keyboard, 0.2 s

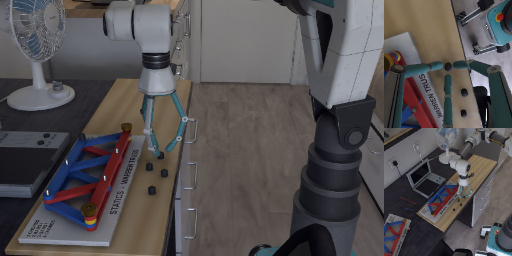R -76 474 855, 0 100 0, 64 0 -77, 23, tips 0 -18 200, 16 9 199, -15 9 199. Base. Camera 513, 0 44 90, 100 0 0

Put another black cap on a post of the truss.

> f7
